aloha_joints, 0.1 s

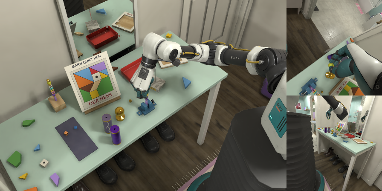R joints 20 52 120 73 -95 -20, 437 -318 1069, -3 -14 -99, 64 75 -13, 5, tips 15 35 124, 24 56 125, 7 55 125, -10 43 56, -22 42 51. Torso joints 406. Base. Camera 588 429 2019, -12 -61 -78, -98 21 -2
[0.341, 0.908, 2.096, 1.272, -1.658, -0.341, 0.06, 0.015, 0.035, 0.124, 0.024, 0.056, 0.125, 0.007, 0.055, 0.125, -0.010, 0.043, 0.056, -0.022, 0.042, 0.051, 0.406, 0.000, 0.000, 0.000]

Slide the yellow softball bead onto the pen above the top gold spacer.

[0.315, 0.964, 2.096, 1.310, -1.607, -0.341, 0.00, 0.016, 0.043, 0.122, 0.023, 0.052, 0.124, 0.006, 0.051, 0.124, -0.011, 0.043, 0.056, -0.022, 0.042, 0.051, 0.406, 0.034, 0.007, -0.108]
